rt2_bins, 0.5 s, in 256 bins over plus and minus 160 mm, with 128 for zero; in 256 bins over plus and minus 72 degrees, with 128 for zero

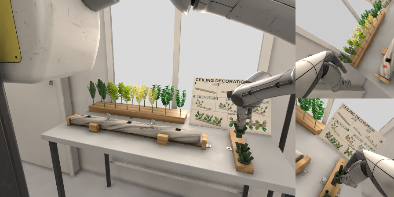R 540 -556 72, 0 0 -100, 100 -10 0, 0, tips 17 39 134, 17 62 135, 7 48 72, -11 44 63. L 614 388 290, 10 24 -97, -90 44 1, 11, tips 15 -31 134, 17 -70 135, 7 -47 80, -11 -44 71. Base. Camera -234 -334 397, 93 24 -27, 24 -97 0

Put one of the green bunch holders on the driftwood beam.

0 157 172 202 128 128 128 255 128 130 127 128 125 127 128 129 126 128 129 127 128 128 128 128 128 128 227 128 128 128 128 128 128 128 128 128 128 128 128 128 128 128
